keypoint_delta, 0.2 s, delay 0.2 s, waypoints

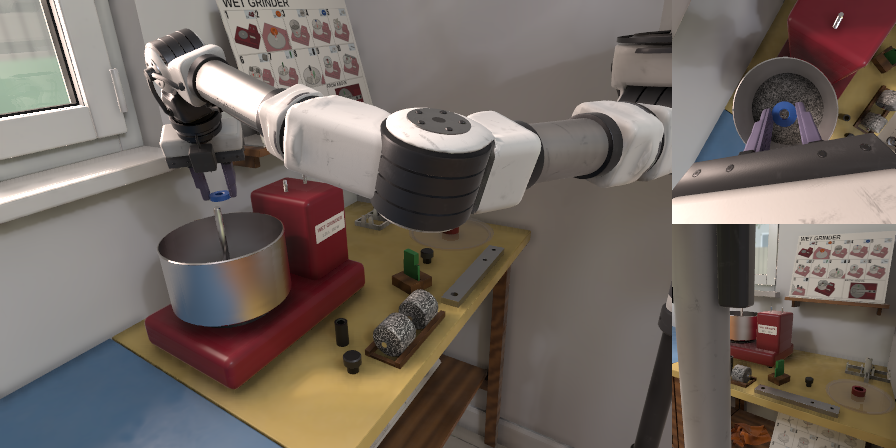R -209 213 698, -5 90 44, 99 0 12, 32. Base. Camera 498, -3 38 92, 100 8 0

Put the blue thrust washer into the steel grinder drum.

R494502500508500500485500499 B500500500
